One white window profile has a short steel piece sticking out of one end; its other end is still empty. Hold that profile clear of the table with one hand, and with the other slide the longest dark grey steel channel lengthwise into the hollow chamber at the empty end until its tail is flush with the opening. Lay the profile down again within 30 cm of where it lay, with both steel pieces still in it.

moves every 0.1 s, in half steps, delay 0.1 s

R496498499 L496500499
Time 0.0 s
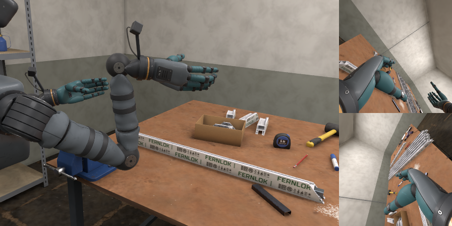C518 R522528450565493575574526438096t515488623i521606624m504606625r487607622l472604602e473592432 L439555491593483468470510405096t515512623i521394624m504394625r487393622l472396602e348620471

Rm500498500
Ri498500500m500481499r500489501l500498501
Ri496500500m500456485r500458494l502476507
Ri495500500m502444462r502436467l506446496
Rm502458456r503448447l507438468 L498498500
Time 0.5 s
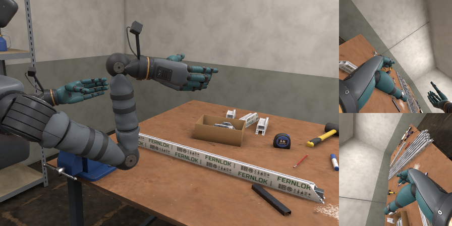C518 R522528450565493575574526438087t515488623i518605624m504574618r487579621l473590608e473591432 L439555491593483468470510405096t515512623i521394624m504394625r487393622l472396602e348620471

Ri498500500m502481468r502475456l504461454
Rl502488462
Rm500499493
Rm500500495r500501495l501500494
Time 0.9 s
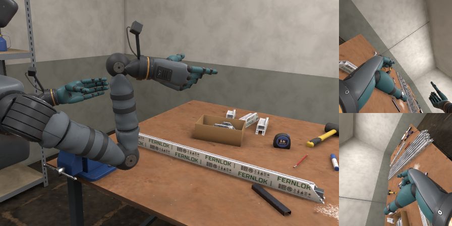C518 R522528450565493575574527438072t515488623i516605624m506544579r490539571l478539563e473591432 L439555491593483468470510405096t515512623i521394624m504394625r487393622l472396602e348620471

Rr500500498l500500498 Lm500502500
Rr500500498 Li498500500m500519499r500511501l500502501
Rr500500498 Li496500500m500544485r500542494l502524507
Rr500500498 Li495500500m502556462r502564467l506554496
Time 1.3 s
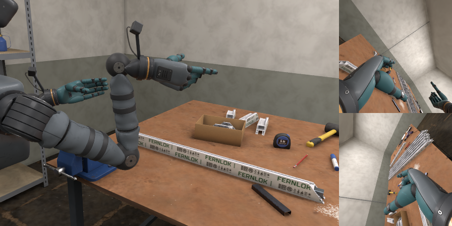C518 R522528450565493575574527438072t515488623i516605624m506544574r490539568l479539560e473591432 L439555491593483468470510405096t515512623i520394624m504405625r487400622l472397603e348620471

Rr500501499 Lm502542456r503552448l507562468
Rr500501499 Li498500500m502519468r502525456l504539454
Ll502512462
Lm500501493
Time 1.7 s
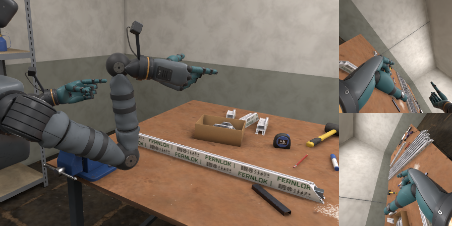C518 R522528450565493575574527438072t515488623i516605624m506544574r490540566l478539560e473591432 L439555491593483468470510405071t515512623i516396624m506456580r490460573l478462570e348620471

Li500501500m500500495r500499495l501500494
R502504499494498499500t500506501i499495501 L495502503506502500500t500494501i499506501
R511512497486494497500t500511501i499489501 L496504507514506502500t500489501i499511501l500500499
R519520497476492496500t500512501i500488501 L495504513524508502500t500488501i500514501
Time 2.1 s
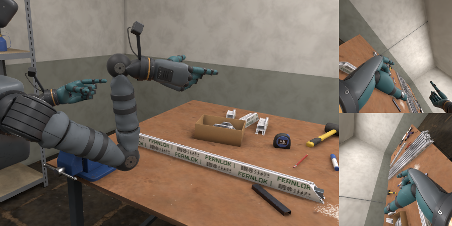C518 R523529450564495576575524438067t515491624i515602625m506544574r490540566l478539560e473592431 L439555491593484467469513406066t515509624i515399625m506456574r490460567l479461560e347619472

R526526496468490496500t500513500i500487500 L494506517531510502500t500487500i500514500
R528530495466490495500t500513500i500487500 L493508519532512502500t500487500i500513500
R530530495467488493500t500502500i500497500 L493506519534512503500t500487500i500512500
R530530495465488493500t500515500i501485500m500500498r500500499l501500499 L491506518534512503500t500486500i500511500
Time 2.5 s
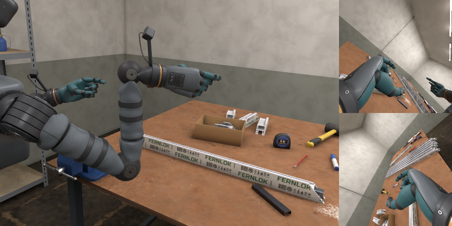C518 R529536450558511580580507441042t515507624i515585625m506544574r490540566l478539560e475595424 L439557495590495457461533414041t515493624i515416625m506456574r490460567l479461560e336612485

R530532495464490495500t500503500i500497500m501500500r500499500l501500500 L493506519534512503500i500505500
R530532497466490495500t500504500i500497500 L493506519534512503500t500497500i500504500
R532530498466488495500t500499500m500500501r500500501 L493506519536512503500t500498500
R532530496464488495500 L493506521534512503500i500504500r500500499
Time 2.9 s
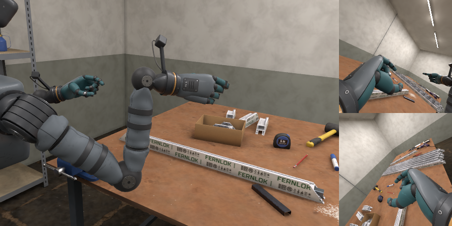C518 R536544449552530580585489449035t515512624i515581625m507544574r490540566l479539560e476597414 L438560498585510449452553430027t515483624i515424625m506457574r490460567l479461560e324593501

R530530495464490495500e510496455 L493506521534512503500t501486497i502515497m500500498r500500497l500500498e488390540
R530530497467490493500 L494506517534512505500t500497500i500503500m501500500r500500499l501500500
R530532497467488493500 L492508514536514505500t500501500i500497500m500500501
R530532497464488495500 L494508517536514505500r500500501l500500501
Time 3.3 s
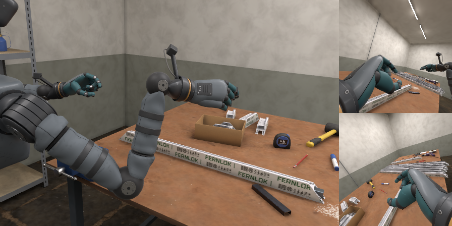C518 R543551449547549573588473462035t515513625i515581625m506544574r490540566l479539560e478597405 L436562503580526446445568451016t516475623i516432624m506457573r490460565l479461559e320570510

R532530498464488495500 L494508517534512505500i499495501
R531530500466488495500 L494508515534512503500
R529532499466490495500 L495506513536512503500
R529532499467490493500 L495506513534512503500
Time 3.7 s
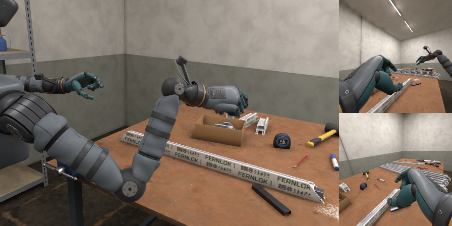C518 R551559448543566562590462479035t515513625i515581625m506544574r490540566l479539560e480594398 L435564507574543448440576476024t515480624i515425626m506457575r490460566l478461559e322560512

R529532499465488493500 L494506515534512503500
R529532499464488495500 L494508517534512503500
R529532499466490495500 L494506515534512505500
R529530499467490493500 L494506515536512505500
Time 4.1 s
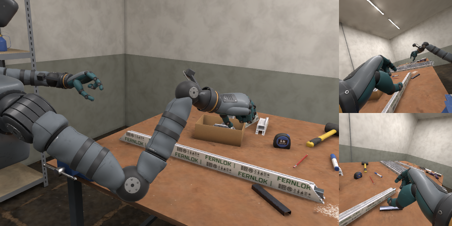C518 R558568448541579546589455499035t515513625i515581625m506544574r490540566l479539560e483590393 L434567511568557455437577502024t515480624i515425626m506457575r490460566l478461559e325554514

R527532499465488493500 L494506515536514503500
R527532501466488495500 L494508515534514503500
R529532501466488495500 L494508515534512503500
R529532501467488493500 L492508514534512503500
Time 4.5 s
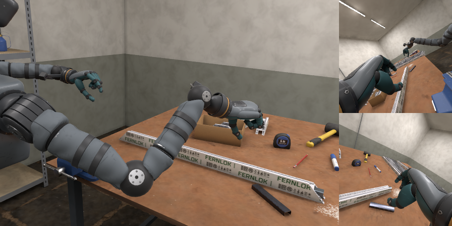C518 R565575447541587527587454519035t515513625i515581625m506544574r490540566l479539560e485585391 L433569515562570465436571529024t515480624i515425626m506457575r490460566l478461559e329550515

R529532499465488493500 L493508513534512503500
R529532499465490493500 L493508513534512503500
R527534501467490493500 L494506515534512503500
R526534503467488493500 L494508515534512503500
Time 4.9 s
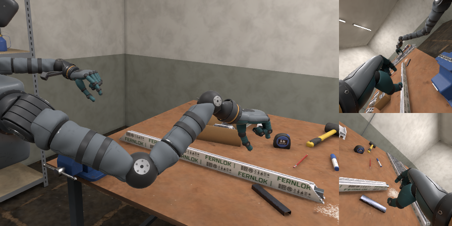C518 R572583447544590506582458538035t515513625i515581625m506544574r490540567l479539560e487581393 L432571519558579480438559552024t515480624i515425626m506457575r490460566l478461559e332547515

R527534501467488493500 L492508514534512503500
R527534501466488495500 L493510513534512505500
R527536501464488495500 L493510513536512505500
R527536501465488493500 L493510513536512503500
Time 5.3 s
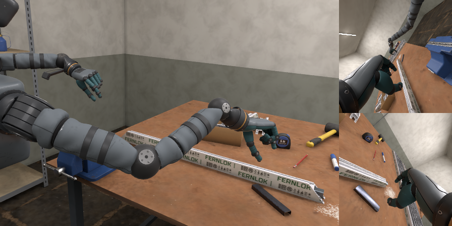C518 R579591447547587487576467556035t515513625i515581625m506544574r490540567l479539560e489578398 L431573523555584496442541571024t515480624i515425626m506457575r490460566l478461559e334543515

R525534500467488493500 L493508513534512503500
R518530501467490493500 L494508509532512502500
R512526501469490494500 L495508505531512502500
R504522501472490495500 L496508501528510503500
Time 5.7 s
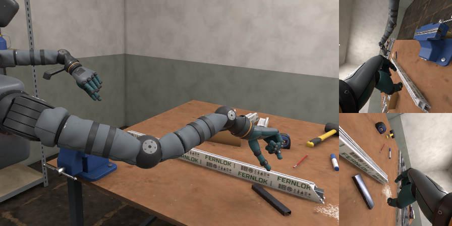C518 R585599446553579469570481569035t515513625i515581625m506544574r490540567l479539560e489575406 L430576526553584513449519584024t515480624i515425626m506457575r490460566l478461559e335540515

R500516502478492496500 L496506499524508502500
R496510501486496497500 L497504497514504502500
hold
hold
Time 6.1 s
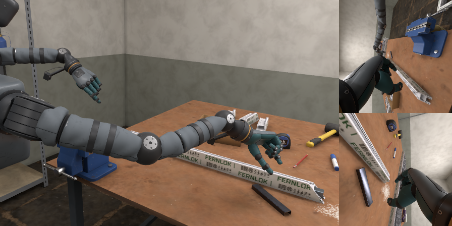C518 R586602446556573461566489575035t515513625i515581625m506544574r490540567l479539560e489575409 L430577527553582523453506588024t515480624i515425626m506457575r490460566l478461559e335538514

R496498499500500500500
hold
L497498497
L495498497
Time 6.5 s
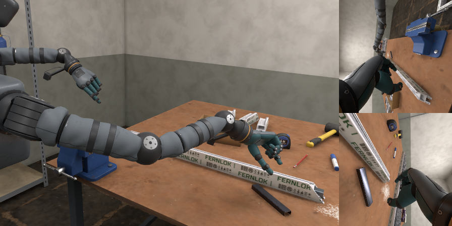C518 R586602446556573460566490575035t515513625i515581625m506544574r490540567l479539560e489575410 L430577527552582523453506588024t515480624i515425626m506457575r490460566l478461559e335538514

hold
hold
hold
R495502497e501504504 L496504499e506502500
R495516497e501518504 L496518499e506516500
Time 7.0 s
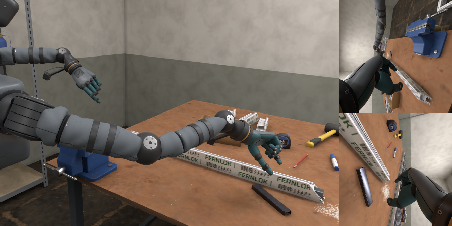C518 R586602446556573461566490575035t515513625i515581625m506544574r490540567l479539560e489575410 L430577527553582522453506588024t515480624i515425626m506457575r490460566l478461559e335538514

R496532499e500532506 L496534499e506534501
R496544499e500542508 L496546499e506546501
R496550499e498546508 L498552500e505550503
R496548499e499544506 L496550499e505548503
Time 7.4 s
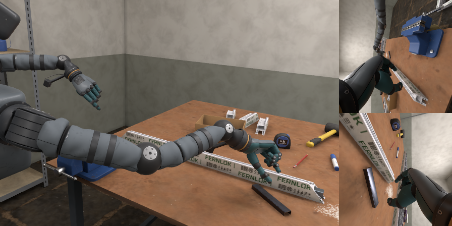C518 R586611446556573461566490575035t515513625i515581625m506544574r490540567l479539560e489582409 L430585527552582522453506588024t515480624i515425626m506457575r490460566l478461559e335544514

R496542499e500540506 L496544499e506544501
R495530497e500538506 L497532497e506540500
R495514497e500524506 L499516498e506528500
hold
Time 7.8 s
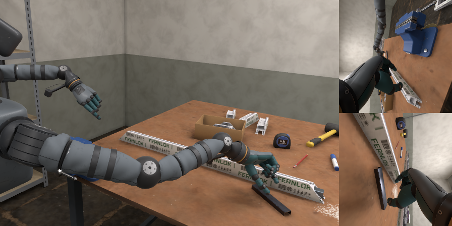C518 R586620446556573460566490575035t515513625i515581625m506544574r490540567l479539560e489591409 L430594526552582522453506588024t515480624i515425626m506457575r490460566l478461559e335554514

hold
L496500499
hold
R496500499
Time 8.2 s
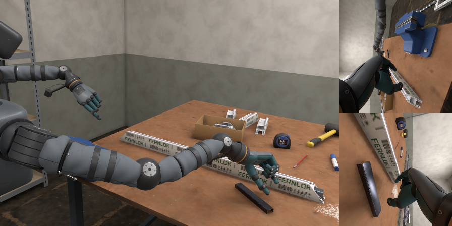C518 R586619446556573461566490575035t515513625i515581625m506544574r490540567l479539560e489592409 L430594527553582523453506588024t515480624i515425626m506457575r490460566l478461559e335555514

hold
hold
R492498500t500501500i500499500
R477498502501508502500
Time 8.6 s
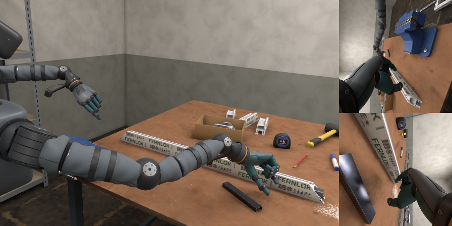C518 R586620446556573461566490575035t515513625i515581625m506544574r490540567l479539560e489592409 L430594527552582522453506588024t515480624i515425626m506457575r490460566l478461559e335555514

R460500502505516505500t501512499i501488499m500500499r500500498l500500499
R445502504506522508500t500502500i500498500m500500501r500500499l499500500
R436502506506526510500t500508499i500492499m500500499l500500499
R438502509505526512500t499498500i499502500m500500501r500500501l500500501
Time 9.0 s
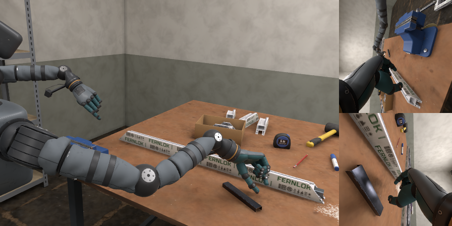C518 R577620447548576457575490565026t516519624i516575625m506544574r490540565l478539559e488596407 L430594527552582522453506588024t515480624i515425626m506457575r490460566l478461559e335555514

R444502508506524510500l501500500
R451502506504520509500
R460502504504516507500
R477500500
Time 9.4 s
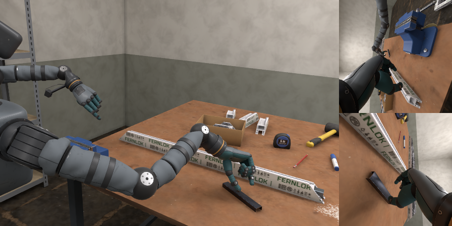C518 R565621449535581453585494552027t515518624i515576625m506544575r490540566l479539559e487599408 L430594527552582522453506588024t515480624i515425626m506457575r490460566l478461559e335555514

R492500500500504502500
hold
hold
hold
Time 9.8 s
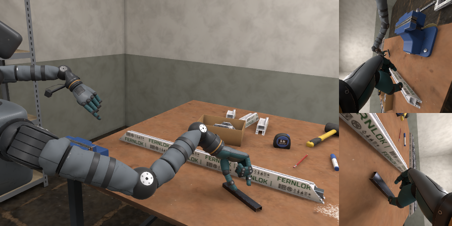C518 R564621449532582452587494549027t515518624i515576625m506544575r490540566l479539559e487599409 L430594527552582522453506588024t515480624i515425626m506457575r490460566l478461559e335555514

hold
R496496499
R494496499
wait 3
R497500497
R497504497
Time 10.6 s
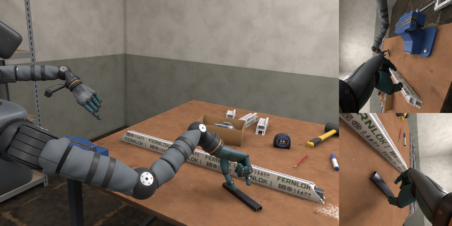C518 R563621449532582452587494549027t515518624i515576625m506544575r490540566l479539559e487599409 L430594527552582522453506588024t515480624i515425626m506457575r490460566l478461559e335555514

R499508498
R498510500
R498510500
R497510497
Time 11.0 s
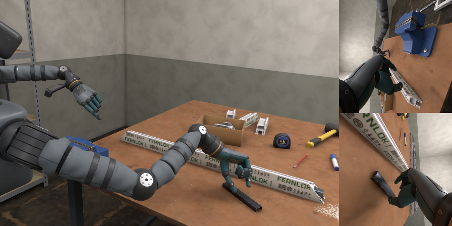C518 R563623449532582452587494549027t515518624i515576625m506544575r490540566l479539559e487600409 L430594527552582522453506588024t515480624i515425626m506457575r490460566l478461559e335555514

R497510497
R498508500
R498508500
R496506499
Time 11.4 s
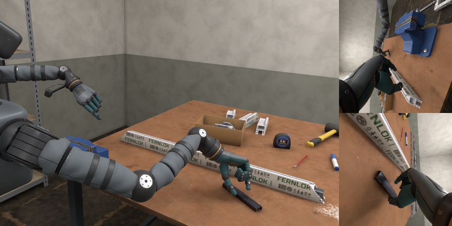C518 R564625449532582452587494549027t515518624i515576625m506544575r490540566l479539559e486601408 L430594527552582522453506588024t515480624i515425626m506457575r490460566l478461559e335555514

R496506499
R496506499
R497506497
R498504500
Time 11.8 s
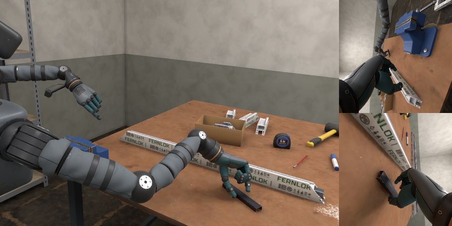C518 R564627449532582452587495549027t515518624i515576625m506544575r490540566l479539559e486601408 L430594527552582522453506588024t515480624i515425626m506457575r490460566l478461559e335555514

R498502500
R496504499
R496504499
R498504500
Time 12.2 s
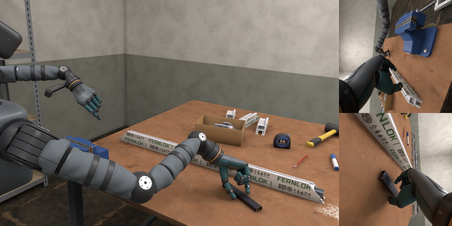C518 R563629449532582452587495549027t515518624i515576625m506544575r490540566l479539559e486602408 L430594527552582522453506588024t515480624i515425626m506457575r490460566l478461559e335555514

R498506500
R498498500
R499498498t502500500
hold
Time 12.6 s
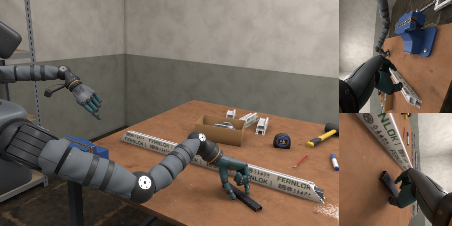C518 R563629449532582452587495549027t514517624i515576625m506544575r490540566l479539559e486602409 L429594527553582522453506588024t515480624i515425626m506457575r490460566l478461559e335555514

R497498497
hold
hold
R499498496t501501501
R501498496t501505500i500496500
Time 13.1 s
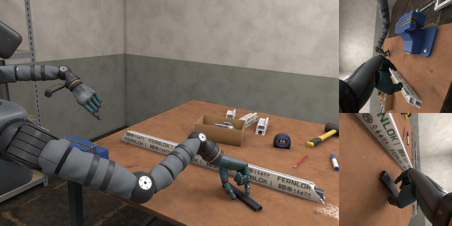C518 R564629449532582452587495549027t515518624i515576625m506544575r490540566l479539559e486602408 L430594527552582522453506588024t515480624i515425626m506457575r490460566l478461559e335555514

hold
Rt500505500i500496500
Rt500504500i500496500
Rt500504500i500496500
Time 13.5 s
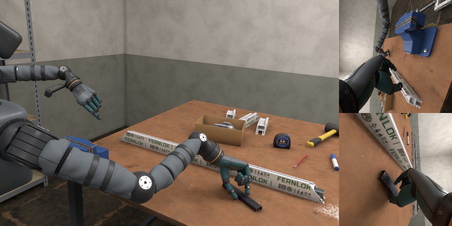C518 R564629449532582452587495549021t515522624i515572625m506544575r490540566l479539559e486602408 L430594527552582522453506588024t515480624i515425626m506457575r490460566l478461559e335555514

Rt501504500i500496500
Rt501504500i500496500
Rt501504500i500496500
Rt500504500i500496500
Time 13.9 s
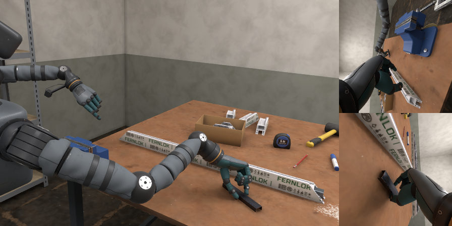C518 R564629449532582452587495549015t515526624i515568625m506544575r490540566l479539559e486602408 L430594527552582522453506588024t515480624i515425626m506457575r490460566l478461559e335555514

Rt500505500i500496500
Rt500499500i500496500
Rt501507498i501494498m500500499r500500499
Rt502520493i503481493m500500497r500500497l500500498
Rt504533487i505471487
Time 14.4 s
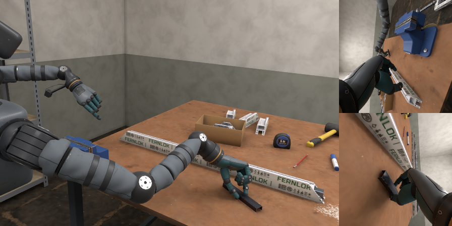C518 R564629449532582452587494549011t515528624i516564625m506544574r490540566l479539559e486602408 L430594527552582522453506588024t515480624i515425626m506457575r490460566l478461559e335555514

Rt503526491i504477491m500500497r500500497l501500497
R497492497t502517495i502485495m500500497r500500497
R496470499t502514496i501487496m500500497r500500497l501501497
R496442501502498499500m500500497r500500497
